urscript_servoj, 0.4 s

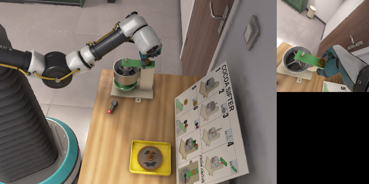R joints 50 12 69 38 -95 -47, 622 -251 182, 0 -1 -100, 64 77 -1, 29, tips 15 17 124, 15 78 125, 7 44 74, -10 39 64, -21 39 59. Torso joints 404. Base. Camera 244 -880 924, 30 53 -79, 90 -44 4
servoj([0.8676, 0.2160, 1.2075, 0.6697, -1.6539, -0.8184])
rq_move(177)
set_thumb([0.015, 0.017, 0.124])
set_index([0.015, 0.078, 0.125])
set_middle([0.007, 0.044, 0.074])
set_ring([-0.010, 0.039, 0.064])
set_little([-0.021, 0.039, 0.059])
set_torso([0.404])
set_base([0.000, 0.000, 0.0000])

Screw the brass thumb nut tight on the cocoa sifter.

servoj([1.1202, 0.2149, 0.7395, 0.7569, -1.7645, -1.3551])
rq_move(178)
set_thumb([0.015, 0.016, 0.124])
set_index([0.015, 0.077, 0.125])
set_ring([-0.010, 0.040, 0.065])
set_base([0.000, 0.000, -0.0001])
